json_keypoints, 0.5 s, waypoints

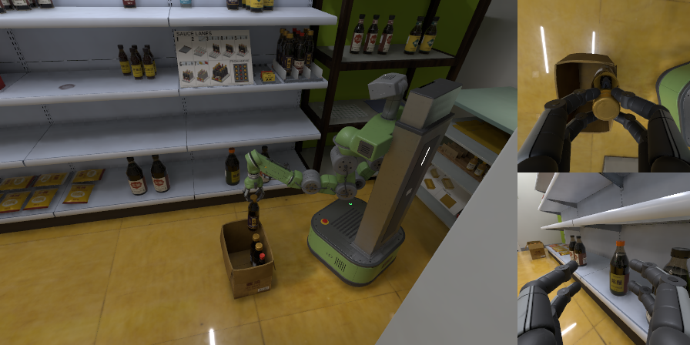R 573 231 435, 91 41 0, 41 -91 0, 74, tips 18 -45 147, 18 45 147, -18 45 147, -18 -44 147. L 371 501 480, 0 0 -100, -38 -92 0, 14, tips 20 17 144, 18 -12 144, -18 -13 144, -18 19 144. Base. Camera -497 1189 1489, 61 -51 -60, -62 -78 3
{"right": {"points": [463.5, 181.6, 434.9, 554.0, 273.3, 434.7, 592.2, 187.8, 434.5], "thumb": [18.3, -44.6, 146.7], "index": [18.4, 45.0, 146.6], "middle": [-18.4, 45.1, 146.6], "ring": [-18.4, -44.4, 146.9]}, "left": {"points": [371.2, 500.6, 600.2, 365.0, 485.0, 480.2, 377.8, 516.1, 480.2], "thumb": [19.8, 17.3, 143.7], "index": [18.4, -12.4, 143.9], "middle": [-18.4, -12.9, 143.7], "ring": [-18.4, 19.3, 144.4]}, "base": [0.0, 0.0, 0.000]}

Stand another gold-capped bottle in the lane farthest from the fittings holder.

{"right": {"points": [463.1, 181.4, 504.5, 553.7, 272.9, 504.7, 591.7, 187.7, 504.3], "thumb": [18.3, -44.4, 146.7], "middle": [-18.4, 45.0, 146.6], "ring": [-18.4, -44.3, 147.0]}, "left": {"points": [371.2, 500.5, 672.4, 367.7, 491.1, 552.4, 375.3, 509.6, 552.4], "thumb": [18.0, -7.9, 130.6], "index": [18.9, 26.1, 115.4], "middle": [-17.4, 25.1, 116.7], "ring": [-17.4, -21.7, 119.4]}}
